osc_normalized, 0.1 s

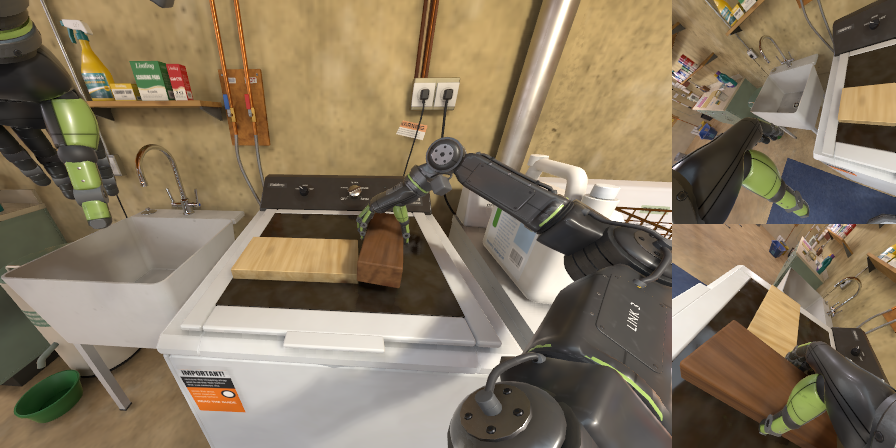R 377 -470 90, 5 -5 -100, 82 57 1, 85, tips 17 -7 124, 21 93 125, 4 93 125, -13 93 122, -27 92 108. L 426 -26 278, 0 0 -100, -100 0 0, 96, tips 15 12 123, 21 -106 124, 4 -106 125, -13 -107 122, -28 -104 102. Camera 90 -65 358, 68 -59 -44, -66 -75 0

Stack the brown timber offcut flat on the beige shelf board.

[0.011, 0.018, 0.037, 0.005, -0.004, -0.100, -0.45, 0.000, 0.000, 0.000, 0.000, 0.000, 0.000, 0.000, 0.000, 0.000, 0.000, 0.000, 0.000, 0.000, 0.000, 0.000, 0.000, 0.000, 0.000, 0.000, 0.000, 0.000, -1.00, 0.000, 0.000, 0.000, 0.000, 0.000, 0.000, 0.000, 0.000, 0.000, 0.000, 0.000, 0.000, 0.000, 0.000, 0.000]
